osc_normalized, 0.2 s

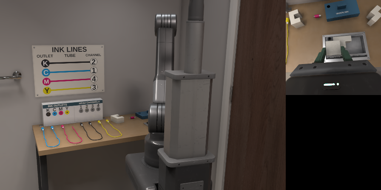R 581 -168 85, 57 9 -82, 15 -99 0, 50. Base. Camera -938 379 569, 93 -28 -23, -28 -96 2

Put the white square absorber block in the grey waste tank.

[0.000, -0.001, -0.054, 0.000, 0.000, 0.000, 0.27, 0.000, 0.000, 0.000]
